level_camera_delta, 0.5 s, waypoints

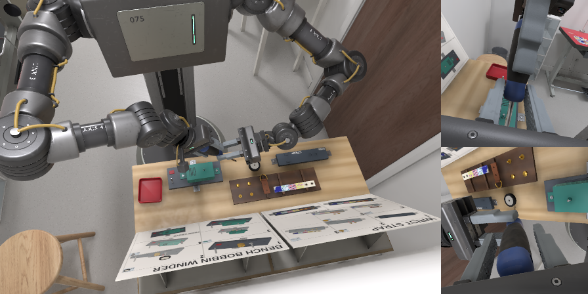R 15 798 378, 59 80 11, -79 60 -15, 50. L 40 825 382, -95 26 -17, -18 0 98, 26. Base. Camera 1002, 5 90 44, 100 -5 0

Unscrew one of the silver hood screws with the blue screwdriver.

R499500500500500500460 L500500500500500500474 B500500500
